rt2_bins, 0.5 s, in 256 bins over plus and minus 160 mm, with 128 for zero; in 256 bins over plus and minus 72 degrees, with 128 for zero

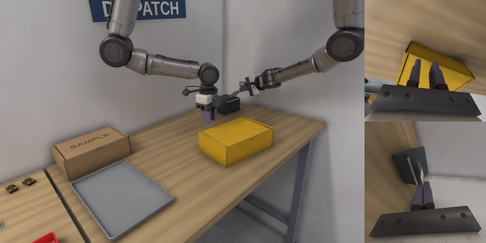R 428 -83 1001, 69 59 -42, 32 27 91, 0. L 105 89 978, 0 0 -100, 81 -59 0, 22. Base. Camera -725 72 1321, 91 14 -39, 12 -99 -6

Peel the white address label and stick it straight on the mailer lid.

0 48 125 147 128 128 127 255 128 128 128 128 128 128 195 128 128 128
